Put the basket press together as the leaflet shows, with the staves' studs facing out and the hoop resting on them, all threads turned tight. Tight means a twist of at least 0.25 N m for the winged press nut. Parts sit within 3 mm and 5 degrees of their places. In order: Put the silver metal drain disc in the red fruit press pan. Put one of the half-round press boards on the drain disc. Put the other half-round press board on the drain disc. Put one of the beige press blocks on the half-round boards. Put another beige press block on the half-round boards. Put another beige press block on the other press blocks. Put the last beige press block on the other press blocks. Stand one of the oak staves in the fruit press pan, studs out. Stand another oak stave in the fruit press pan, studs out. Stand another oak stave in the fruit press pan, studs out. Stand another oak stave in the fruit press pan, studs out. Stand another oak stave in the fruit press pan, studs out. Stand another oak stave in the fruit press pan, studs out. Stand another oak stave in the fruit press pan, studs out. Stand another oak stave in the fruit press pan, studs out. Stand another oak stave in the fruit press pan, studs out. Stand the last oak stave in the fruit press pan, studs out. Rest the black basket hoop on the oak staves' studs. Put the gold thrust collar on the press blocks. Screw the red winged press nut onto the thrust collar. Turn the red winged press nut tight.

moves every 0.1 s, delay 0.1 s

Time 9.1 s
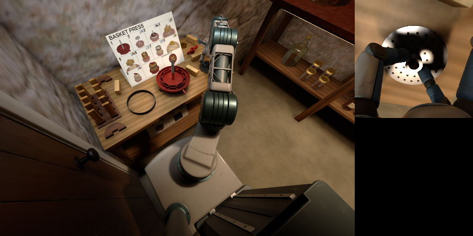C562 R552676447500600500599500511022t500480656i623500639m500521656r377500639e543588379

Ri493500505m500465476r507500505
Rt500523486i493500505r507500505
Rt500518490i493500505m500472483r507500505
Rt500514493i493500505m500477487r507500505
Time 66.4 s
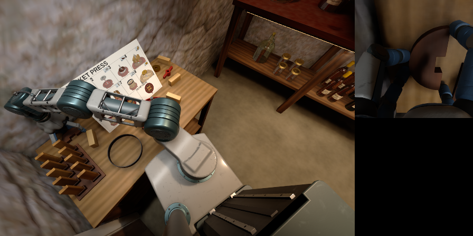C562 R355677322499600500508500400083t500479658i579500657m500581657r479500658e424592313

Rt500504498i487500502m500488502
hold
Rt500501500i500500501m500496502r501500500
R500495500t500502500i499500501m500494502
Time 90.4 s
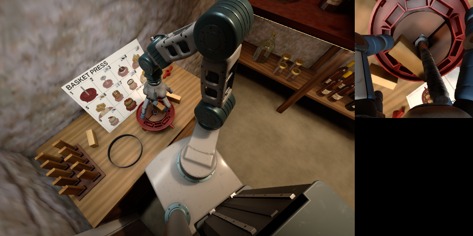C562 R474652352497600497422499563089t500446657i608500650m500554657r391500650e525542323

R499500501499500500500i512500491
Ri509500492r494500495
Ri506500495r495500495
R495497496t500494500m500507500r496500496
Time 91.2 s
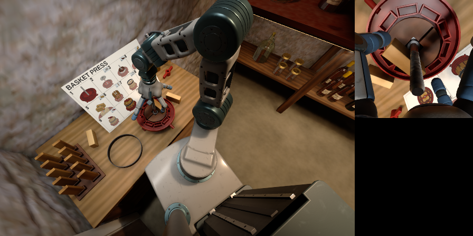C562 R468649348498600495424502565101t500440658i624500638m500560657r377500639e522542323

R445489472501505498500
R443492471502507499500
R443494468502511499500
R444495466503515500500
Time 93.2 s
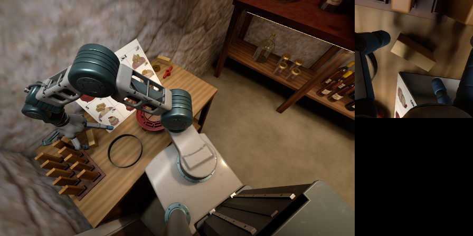C562 R390663311502600501474500597103t500439658i624500638m500561657r376500638e452562313

R500510501
R500519501
R500522500
R500518500
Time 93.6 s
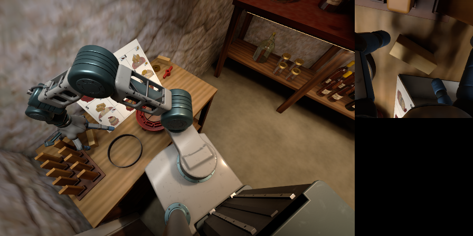C562 R390667312503600501474500597103t500439658i624500638m500561657r376500638e450563313

R501510500
hold
R500500500
hold
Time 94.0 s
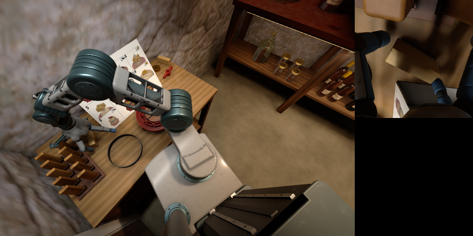C562 R391671312502600501474500597103t500439658i624500638m500561657r376500638e448565313

hold
Rt500511500m500488500
Rt500507500i499500501m500489500r501500501
Rt500503500i500500499m500496500r499500500
Rt500501500i500500499m500498500
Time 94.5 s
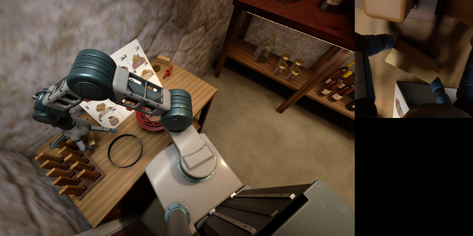C562 R390672312502600501474500597088t500446658i624500639m500553657r377500638e448565313

Rt500514498i497500502m500482497r503500503
Rt500525494i496500504m500465490r506500505
Rt500530491i495500505m500455484r507500506
Rt500526492i493500505m500459485r507500505
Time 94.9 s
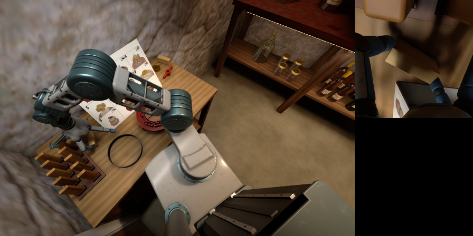C562 R390672311502600501474500597083t500450657i621500641m500552657r380500642e448565313

Rt500524493i493500505m500461487r507500505
Rt500522495i493500505m500463489r507500505
R500499500t500521495i493500505m500465490r507500505
Rt500520495i493500505m500466490r507500505
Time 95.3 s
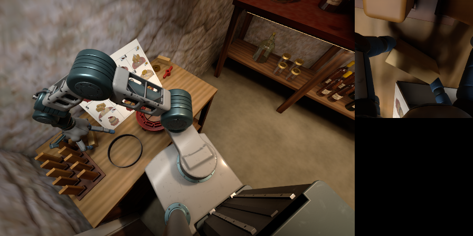C562 R390672312502600501474500597083t500450657i613500647m500552657r388500648e448565313

R500499500t500519496i493500504m500467491r507500504
R500498500i493500504m500468491r507500504
R500490500500501500500i492500504r506500503
R500479499501504500500r506500503
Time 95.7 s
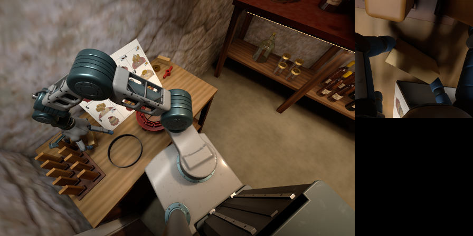C562 R390671311502600501474500597083t500450657i605500652m500552657r396500653e449565313

R500467498504510500500t500519496i495500503r505500503
R499459496507517500500
R500453495508524500500
R501450495509529501500
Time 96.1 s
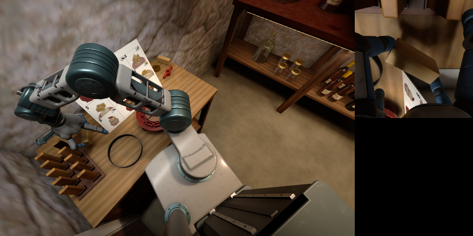C562 R390656311503600507492494599083t500450657i599500655m500552657r402500656e452560310

R505448496510531502500
R510448496510532503500i499500501r499500499
R517455498508528504500
R524469503503519503500
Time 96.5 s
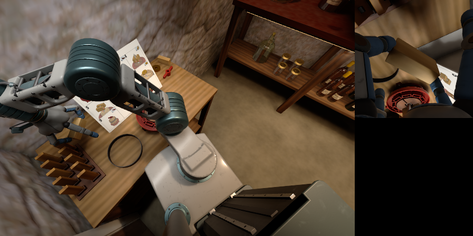C562 R393635310504598518536482592083t500450657i598500656m500552657r402500656e458553304

R533485509498508502500m500469492r501500500
R543499515493499501500i501500499
R552508519490491501500
R557514521488484500500
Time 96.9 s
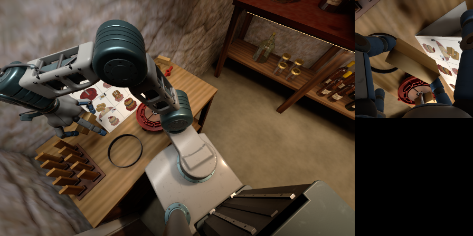C562 R408630314502599513544487589083t500450657i598500656m500552657r402500656e472547309

R558514522488481500500t500518496i499500500m500468491
R558510524490481499500
R559504526492480499500
R558500527495479498500
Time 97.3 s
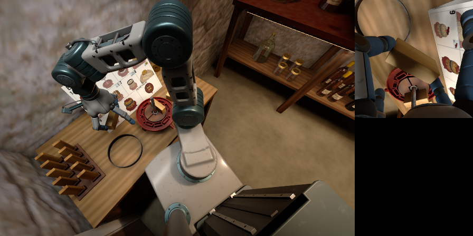C562 R432635323500600499520501598083t500450657i597500656m500552657r403500656e496543319

R556502527498476498500
R551509526500471499500
R545520525502465499500
R539532524502461500500
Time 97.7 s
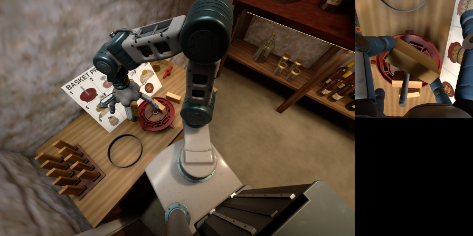C562 R454638335502600497482503598083t500450657i597500656m500552657r403500656e515542321

R530536519502464500500
R521533513502473500500
R511522507502483500500
R504510503
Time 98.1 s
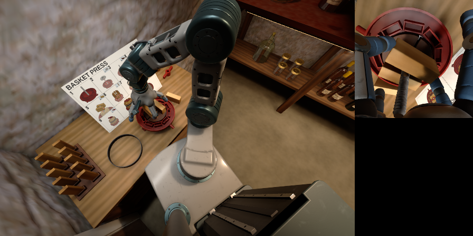C562 R466652342502600501440501580083t500450657i597500656m500552657r402500656e518542322

hold
hold
hold
R500504499500499501500
R500508499
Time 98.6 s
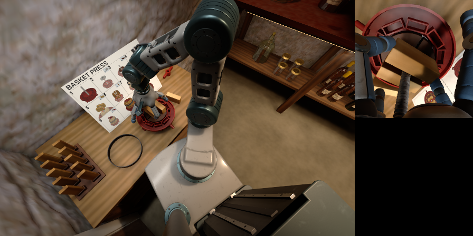C562 R466653342502600502437500578083t500450657i597500656m500552657r402500656e517542322

R500508500
R500505500
hold
hold
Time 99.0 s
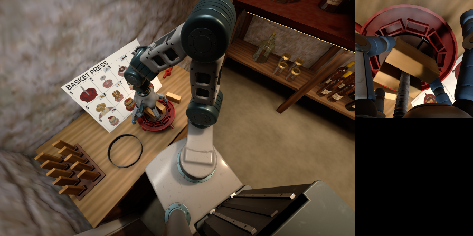C562 R466656342501600502436500577083t500450657i597500656m500552657r402500656e516542323

R500500500
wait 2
Rt500509499m500483497
Rt500501500m500500499
Rt500498500m500502500
Rt500498500m500502500
Rm500501500
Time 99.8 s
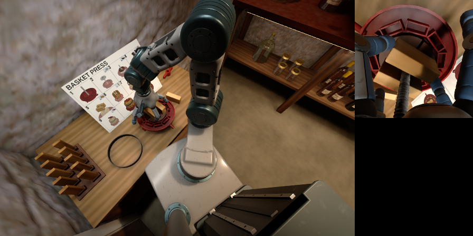C562 R466656342501600502436500577088t500448657i597500656m500555657r402500656e516542323

hold
R500495500500499500500
R500487500
R500485500t500499500i505500498m500499500r495500498
Ri513500493r488500493
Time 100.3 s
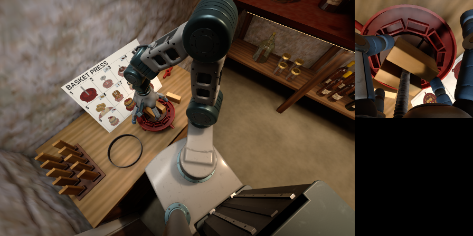C562 R466653342501600502436499577090t500447657i597500656m500555657r402500656e518542322

R500498501i515500491r485500491
Rt500499500i514500491r486500491
Ri513500491r488500492
R501499501t500494500i510500493m500506500r491500493
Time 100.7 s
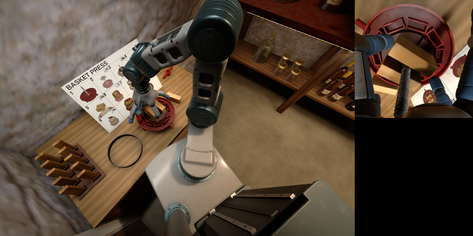C562 R466651342501600502436500577090t500446657i611500648m500555657r388500648e519542322

R503494511498499498500t500493500i508500493r492500493
R507489524497497496500r494500495
R512486540497496496500i503500497m500503500e500504511
R516487551499495497500
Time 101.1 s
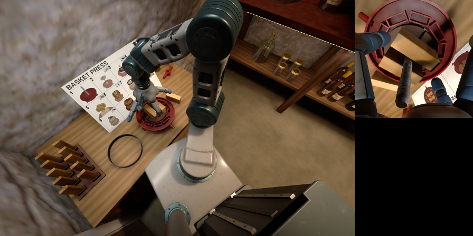C562 R468649347504600499434503575101t500439657i622500640m500560657r378500640e518542323

R520491558501494498500
R519497562503494499500
R519501564504495500500
R520503565505496500500
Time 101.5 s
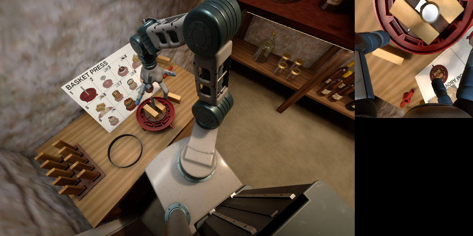C562 R475645370507600499428505570103t500439657i624500638m500561657r376500638e518544330

R518504564506494500500
R516505564506492500500
R514505565505488500500
R511507566504483499500
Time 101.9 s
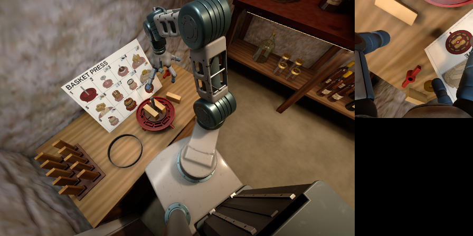C562 R482646397506600506422501563103t500439657i624500638m500561657r376500638e515548341

R506509566503477498500
R501511565503473497500
R494514564504476497500
R486517563505484497500
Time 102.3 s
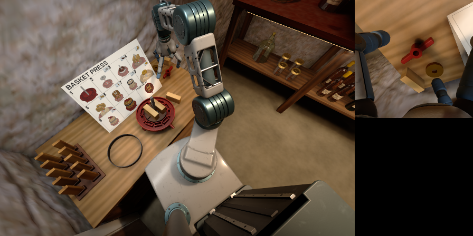C562 R486650425506599510407502536103t500439657i624500638m500561657r376500638e510559357

R479520559507495498500
R476522553508503499500
R479521540507506500500
R483519527506507501500
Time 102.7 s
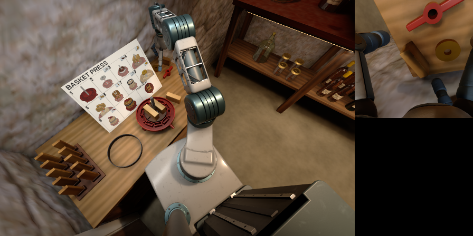C562 R479658449507598517403502526103t500439657i624500638m500561657r376500638e499576373

R490512514
R495504505
hold
hold
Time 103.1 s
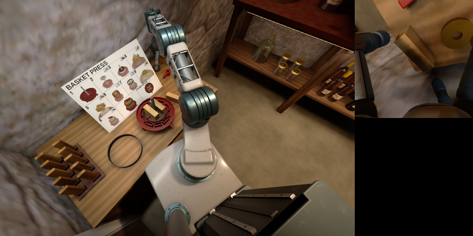C562 R475663457507597521405500532103t500439657i624500638m500561657r376500638e493585377

hold
hold
R500509500500502500500
R500518500500503500500
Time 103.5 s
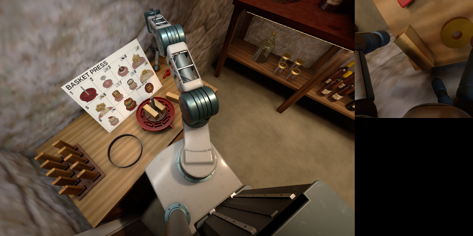C562 R475663457507597522405500532103t500439657i624500638m500561657r376500638e493585376

R500522500e501512503
R500518500e502511503
R500511500
hold
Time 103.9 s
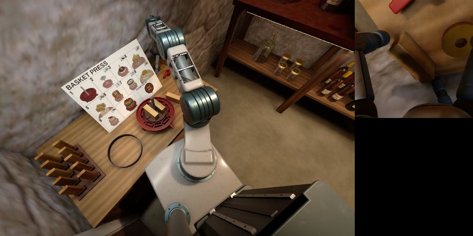C562 R475671457508597522406500534103t500439657i624500638m500561657r376500638e493589378

hold
hold
hold
Rt500512500m500488500
Rt500508500i499500501m500489500r502500501
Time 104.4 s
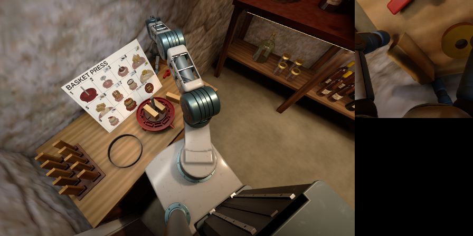C562 R475672457508597522406500534103t500439657i624500638m500561657r376500638e493590378

Rt500503500i500500499m500496500r500500499
Rt500501500m500498500r499500499
Rt500513498i498500502m500481497r501500501
Rt500525494i496500504m500465490r503500503
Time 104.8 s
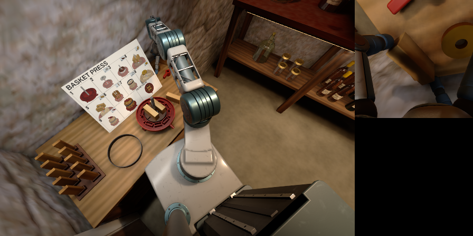C562 R475672457508597522406500534088t500446657i623500638m500553657r377500638e493590378

Rt500529491i494500505m500457484r507500506
Rt500524494i493500505m500463488r507500505
Rt500522495i493500505m500466489r507500505
R500499500t500519496i493500505m500469491r507500505
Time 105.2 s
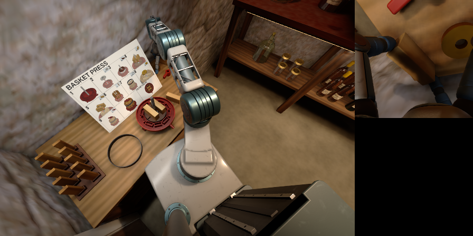C562 R475672457508597522406500534081t500450656i617500644m500551657r383500644e493590378

Rt500517497i493500505m500472493r507500505
Rt500516497i493500505m500473493r507500504
R500499500i493500504m500475493r507500504
R500498500t500516497i493500504m500476494r506500504
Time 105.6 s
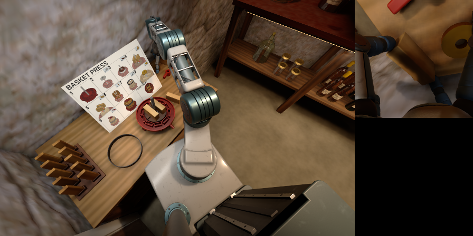C562 R475672457508597522406500534082t500450657i610500649m500551657r390500648e493590378

R501491498t500515497i492500504
R503479495499499499500r504500503
R508468486498497498500t500515498i494500503r505500503
R514461474496496497500m500477495r506500503
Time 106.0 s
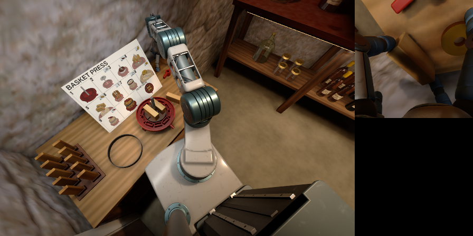C562 R475666455508597521406501533082t500450657i601500654m500551657r397500653e494583375

R518460462494498497500
R517463453494503498500
R513470446495510499500t500514498m500478495r502500501
R508477441495518500500t500513498
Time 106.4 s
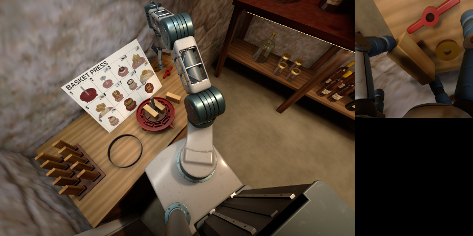C562 R482650439511598515406506533082t500450657i598500655m500551658r401500655e502565363

R503484437496524501500m500479495e517471464
R499490436498528502500m500480496
R498493435499530502500t500512498
R497495434499529501500
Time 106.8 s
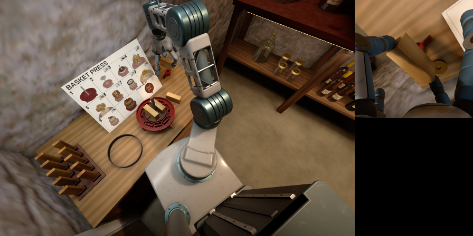C562 R483644413513599509423505563082t500449657i598500655m500551658r403500656e509553348

R497496434498527500500
R499496435498525500500m500481496
R500496435498523500500
R500496434498522499500
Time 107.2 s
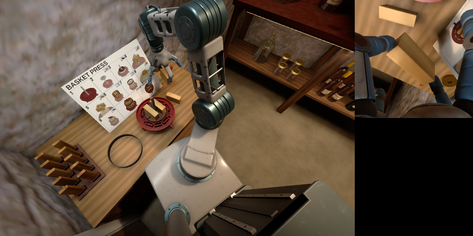C562 R483642389514599504448505585082t500449657i598500655m500551658r403500656e514547336

R499495434498523498500
R498495435499526498500
R495495440499530497500
R491496449499534497500
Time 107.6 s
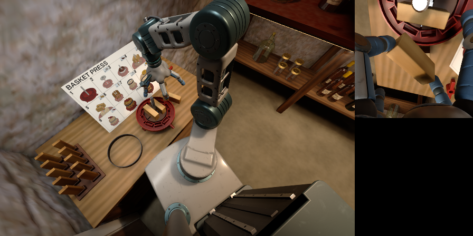C562 R483640362516599498479505598082t500449657i598500655m500551657r403500656e522542324

R486498462500537496500
R484500475501539495500e490500505
R484502486501536495500
R487506495501529496500
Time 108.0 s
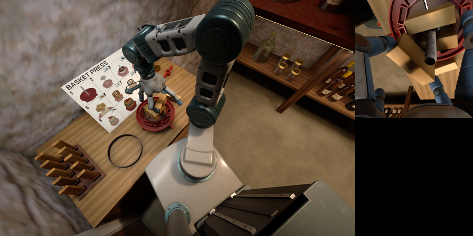C562 R478639344519598490537502593082t500449657i598500655m500551657r403500656e521542322

R489507499501519498500
R494504500500509499500
hold
R500500500500500501500
